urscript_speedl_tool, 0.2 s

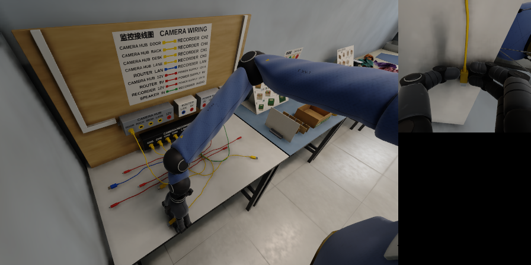R -60 818 312, -9 99 -9, 69 0 -73, 16, tips 0 -20 158, 15 19 160, -15 18 160. Base. Camera 822, 4 68 74, 100 -6 0

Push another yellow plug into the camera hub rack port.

speedl(in_tool([-0.002, -0.003, 0.003, 0.00, 0.00, 0.00]), a=5)
rq_move(239)
set_thumb([0.000, 0.011, 0.000])
set_index([0.000, -0.018, -0.001])
set_middle([0.000, -0.020, 0.000])
set_base([0.000, 0.000, 0.00])
